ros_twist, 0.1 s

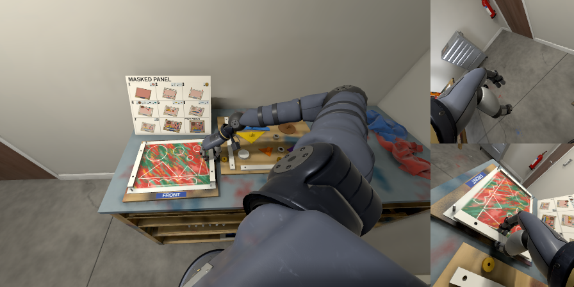R 412 -348 912, -2 2 -100, 69 73 0, 18, tips 15 30 124, 24 63 126, 6 63 125, -10 43 56, -22 42 51. L 542 403 1183, -7 -3 -100, -85 -52 8, 52, tips 15 -13 124, 24 -80 125, 6 -80 125, -10 -40 66, -21 -40 59. Base. Head -46 49. Camera 104 -56 1498, 46 -47 -75, -72 -70 0

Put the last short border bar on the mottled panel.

right_twist: {linear: {x: 0.000, y: 0.000, z: 0.000}, angular: {x: 0.00, y: 0.00, z: 0.00}}
right_gripper: {position: 0.003}
right_thumb: {thumb_x: 0.000, thumb_y: 0.000, thumb_z: 0.000}
right_index: {index_x: 0.000, index_y: 0.000, index_z: 0.000}
right_middle: {middle_x: 0.000, middle_y: 0.000, middle_z: 0.000}
right_ring: {ring_x: 0.000, ring_y: 0.000, ring_z: 0.000}
right_little: {little_x: 0.000, little_y: 0.000, little_z: 0.000}
left_twist: {linear: {x: 0.000, y: 0.000, z: 0.000}, angular: {x: 0.00, y: 0.00, z: 0.00}}
left_gripper: {position: 0.052}
left_thumb: {thumb_x: 0.000, thumb_y: 0.000, thumb_z: 0.000}
left_index: {index_x: 0.000, index_y: 0.000, index_z: 0.000}
left_middle: {middle_x: 0.000, middle_y: 0.000, middle_z: 0.000}
left_ring: {ring_x: 0.000, ring_y: 0.000, ring_z: 0.000}
left_little: {little_x: 0.000, little_y: 0.000, little_z: 0.000}
cmd_vel: {linear: {x: 0.000, y: 0.000}, angular: {z: 0.00}}
head: {pan: 0.00, tilt: 0.00}
